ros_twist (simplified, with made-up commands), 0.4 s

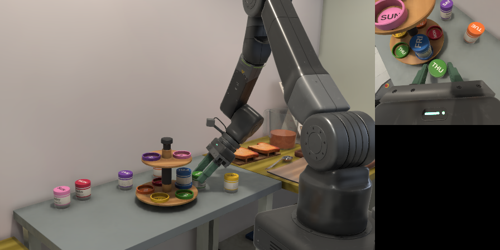R 529 78 839, 17 65 -74, 97 -25 0, 50. Camera -567 652 1309, 87 -42 -24, -43 -90 1

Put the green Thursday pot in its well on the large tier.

twist: {linear: {x: 0.000, y: 0.005, z: -0.010}, angular: {x: 0.00, y: 0.00, z: 0.00}}
gripper: {position: 0.050}
